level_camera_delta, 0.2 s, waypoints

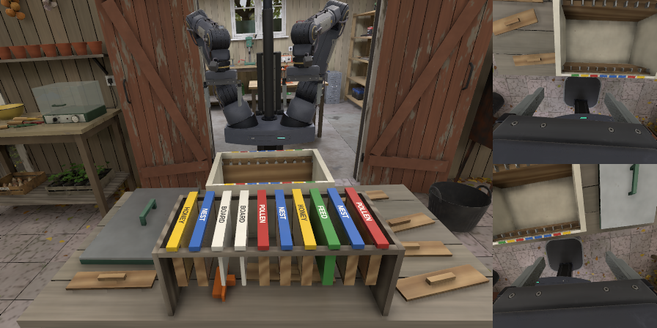R -97 225 1027, 0 100 0, -100 0 9, 110. L 192 222 987, 0 100 0, -100 0 9, 110. Base. Camera 639, -2 43 90, 100 5 0

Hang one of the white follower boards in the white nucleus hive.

R500501498500500500500 L500501498500500500500 B554493510
